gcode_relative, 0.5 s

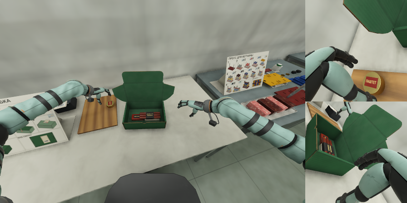R 470 -186 940, 20 28 -94, 54 77 34, 70, tips 12 -3 105, 18 80 106, 3 81 105. L 588 315 918, 5 -4 -100, -88 46 -6, 72, tips 12 3 104, 18 -82 106, 4 -82 105. Base. Head 0 43. Camera 120 0 1409, 67 0 -74, 0 -100 0

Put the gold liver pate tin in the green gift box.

T1 G91 G1 X-0.4 Y-0.3 Z0.1 A0.0 B0.0 C0.0 S70.5
T2 G91 G1 X22.9 Y1.2 Z-39.4 A-0.1 B-0.4 C-1.0 S72.4
